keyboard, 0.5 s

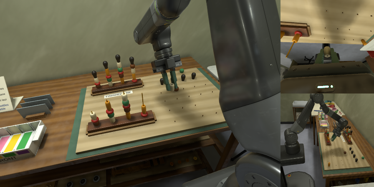R 97 376 513, 18 87 -47, 94 0 35, 21. Base. Camera 533, -6 61 79, 100 9 0

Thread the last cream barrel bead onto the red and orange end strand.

> a103 r31 s19 e8 x4
